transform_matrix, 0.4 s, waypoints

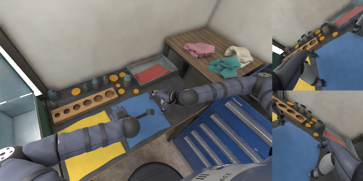R 470 -66 47, 0 11 -99, 98 19 2, 85, tips 15 -4 125, 24 96 126, 6 97 126, -10 40 66, -22 39 60. L 435 136 47, 4 -10 -99, -98 -20 -2, 85, tips 15 3 124, 24 -97 125, 7 -97 126, -10 -41 66, -22 -40 60. Base. Camera 170 213 665, 55 -26 -80, -33 -94 8
right matrix: -0.191 0.982 0.000 0.470 0.976 0.190 0.109 -0.066 0.107 0.021 -0.994 0.047; gripper: 0.085; thumb: 0.015 -0.004 0.125; index: 0.024 0.096 0.126; middle: 0.006 0.097 0.126; ring: -0.010 0.040 0.066; little: -0.022 0.039 0.060
left matrix: 0.198 -0.979 0.039 0.435 -0.975 -0.201 -0.096 0.136 0.102 -0.019 -0.995 0.047; gripper: 0.085; thumb: 0.015 0.003 0.124; index: 0.024 -0.097 0.125; middle: 0.007 -0.097 0.126; ring: -0.010 -0.041 0.066; little: -0.022 -0.040 0.060
base: 0.000 0.000 0.000

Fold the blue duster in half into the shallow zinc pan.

right matrix: -0.196 0.981 0.007 0.466 0.979 0.196 0.064 -0.065 0.061 0.019 -0.998 0.014; thumb: 0.015 -0.003 0.125; little: -0.021 0.039 0.060
left matrix: 0.199 -0.980 0.028 0.435 -0.978 -0.201 -0.058 0.133 0.063 -0.015 -0.998 0.015; gripper: 0.084; index: 0.024 -0.096 0.125
